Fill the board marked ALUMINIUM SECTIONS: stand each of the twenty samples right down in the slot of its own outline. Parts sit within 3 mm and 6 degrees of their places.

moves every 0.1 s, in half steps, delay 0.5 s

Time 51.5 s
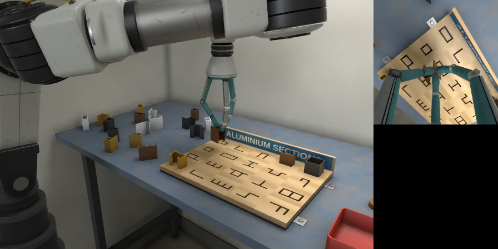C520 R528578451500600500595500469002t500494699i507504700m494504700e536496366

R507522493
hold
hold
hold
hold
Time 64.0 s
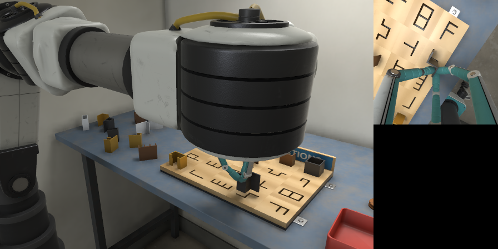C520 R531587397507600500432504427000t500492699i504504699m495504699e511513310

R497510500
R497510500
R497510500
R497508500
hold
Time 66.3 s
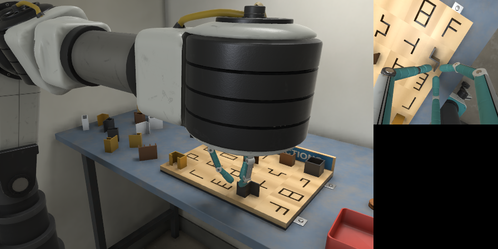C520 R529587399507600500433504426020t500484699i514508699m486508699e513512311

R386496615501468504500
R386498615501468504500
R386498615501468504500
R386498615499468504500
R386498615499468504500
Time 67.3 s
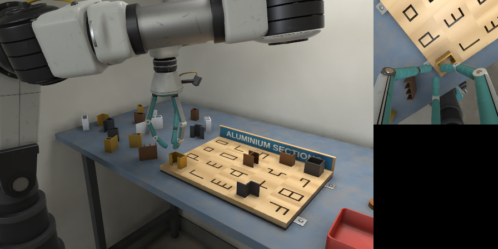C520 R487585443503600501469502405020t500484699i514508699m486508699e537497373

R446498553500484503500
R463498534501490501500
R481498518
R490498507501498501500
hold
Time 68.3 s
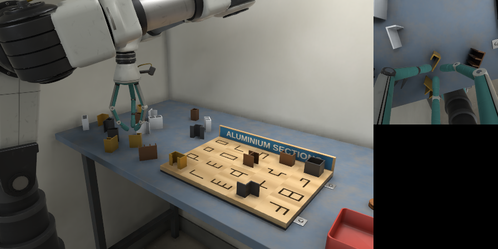C520 R457585475500600500498500400020t500484699i514508699m486508699e523488422

R499528499
R497532500
R497532500
R497526500
R497518500
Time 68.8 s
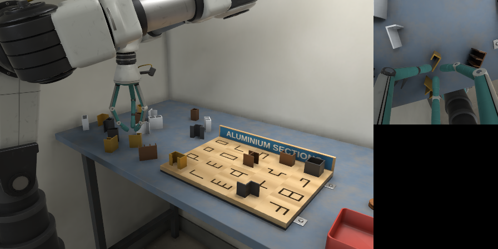C520 R457586475500600500498500400020t500484699i514508699m486508699e523489422

R497508500
hold
hold
hold
Rt500505500i496497500m503498500
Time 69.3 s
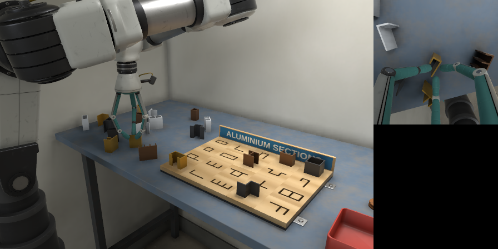C520 R457592475500600500498500400020t500484699i514508699m486508699e524493423

hold
Rt500505500i496498500m503498500
Rt500505500i496498500m503498500
Rt500505500i496498500m503498500
Rt500505500i496498500m504498500
Rt500499500i500499500m504498500
Ri501500500m504497500
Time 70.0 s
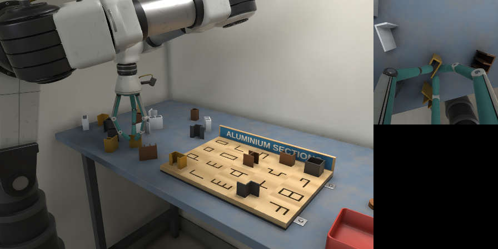C520 R457593475500600500498500400013t500488699i511506699m488507699e524494423

Rm504497500
Rt500502500i499499500m501499500
Rt500507498i493496498m504497498
Rt500511496i488493495m509494495
Rt500509496i490493495m509493495
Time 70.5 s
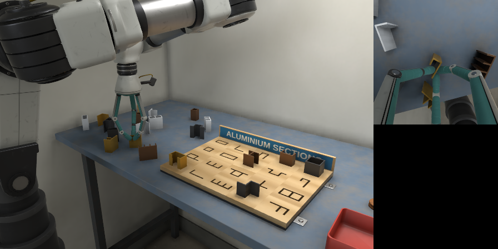C520 R457593475500600500498500400005t500492700i507505700m493505700e524493423

Rt500509497i490493496m510493496
Rm509493496
hold
hold
R497490500
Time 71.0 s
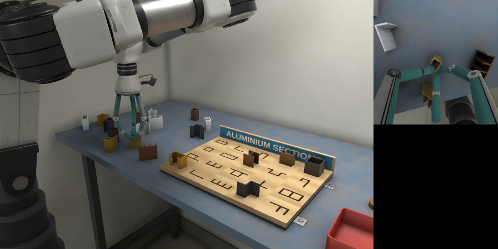C520 R457593475500600500498500400001t500492699i505504699m496504699e524494423

R499476499
R504454496e504468479
R517436489500496500500e512462463
R537430478500492500500
R561436462500486500500
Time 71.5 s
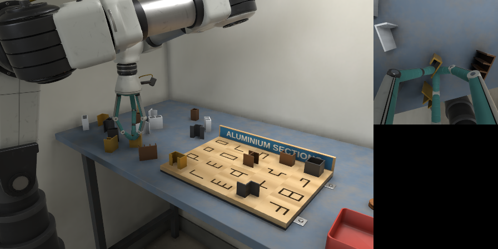C520 R457593475500600500498500400000t500492699i505504699m496503699e524494423

R588452447500480500500
R608472433499476499500
R624488423499472499500e547516345
R634496422499472499500e536518336
R635498418500470497500
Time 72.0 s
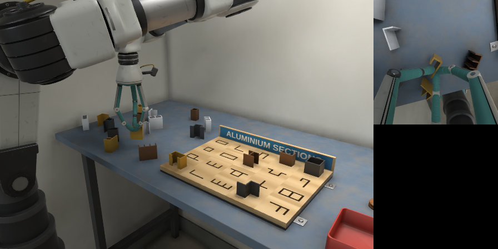C520 R460584473500600500500500400000t500492699i505504699m496503699e525488418

R635500418500470497500
R637498419500470497500
R637498419499470499500e490534353
R635498418499468499500e480530365
R634498419500468497500
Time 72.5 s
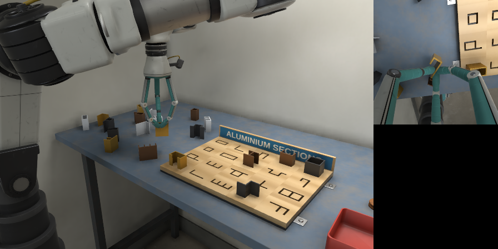C520 R484578459499600501518501402000t500492699i505504699m496503699e534488388

R635498421500470497500
R637498419500470497500
R637496419499470499500
R637496419500468497500
R635496421500470497500
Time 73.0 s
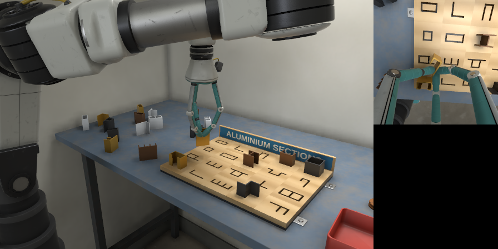C520 R514578441500600501539501408000t500492699i505504699m496503699e534496355

R631498422500470497500e482512459
R617498428500472497500e489506474
R601500437500476497500e492502483
R575506454500482497500
R553514468499488499500
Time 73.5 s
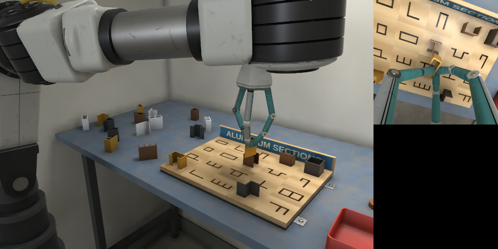C520 R544578423500600501559501419000t500492699i505504699m496503699e528502335

R527518482
R510518493
hold
hold
hold
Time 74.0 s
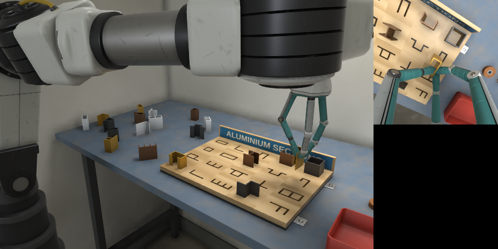C520 R569579408500600502574502432000t500492699i505504699m496503699e525504329

R497498500501500499500
hold
hold
R496506504
R494516508501498499500
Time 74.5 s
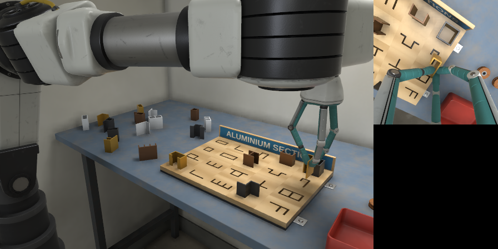C520 R573582406500600502575501434000t500492699i505504699m496503699e525505329

R494522508
R496522507503498500500
R497518503
R497516503
R497512500
